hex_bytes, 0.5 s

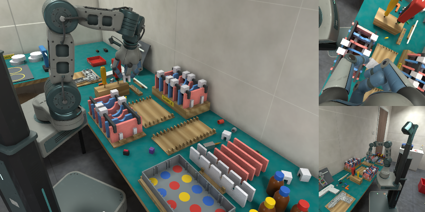R -148 449 993, -20 94 28, 96 12 27, 32, tips 0 -24 158, -14 0 132, 0 27 158, 23 0 97. Base. Camera 699, 0 53 85, 100 -1 0

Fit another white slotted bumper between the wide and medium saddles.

59F815BEF9198AF468CFC800800800800800800800800800800800800800800800
